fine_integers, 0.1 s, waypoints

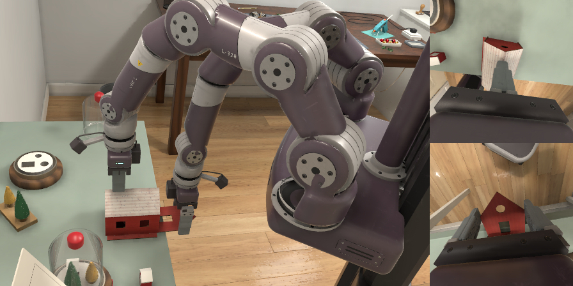R 345 41 10, 0 0 -100, -56 83 0, 86. L 477 133 124, 0 -1 -100, 55 -83 1, 0. Base. Camera 77 770 800, 23 -79 -57, -92 -37 15
34453,4149,989,-9213,30027,35,8570,47725,13252,12371,30012,9087,15,0,0,0,0

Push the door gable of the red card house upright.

35382,4525,3822,-9219,29966,55,7600,47637,13226,11963,30020,9140,-80,25,-16,64,-5
